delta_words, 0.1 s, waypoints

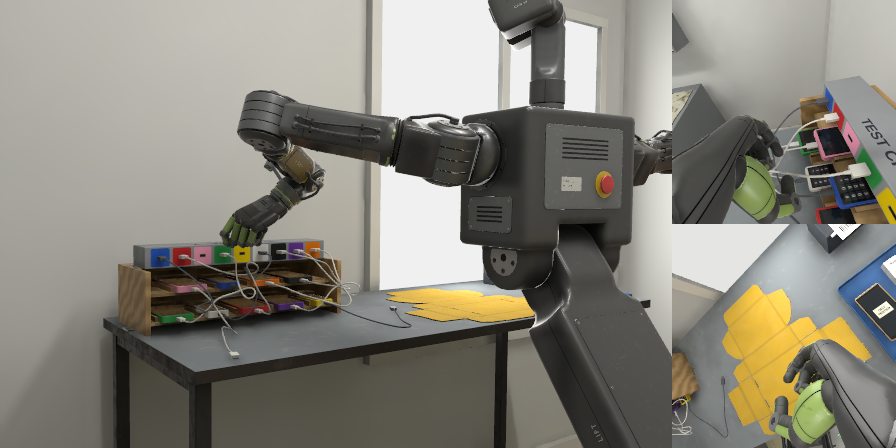R 527 37 1806, -77 42 -48, 1 77 64, 8, tips 17 30 107, 18 64 108, 6 44 74, -10 40 66, -21 39 59. L -212 121 1419, -33 89 32, 71 1 71, 14, tips 17 -26 106, 17 -68 108, 7 -43 74, -10 -40 66, -22 -39 59. Base. Camera 303, 0 5 100, 100 -1 0

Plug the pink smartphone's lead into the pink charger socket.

R down 1 away 1 tipaway 0 open 1t500500500i500500500m500500500r500500499l500500500 L right 4 up 2 near 47 ccw 29 open 1t500501500i500500500m500500500r500499499l500500500 B500500499
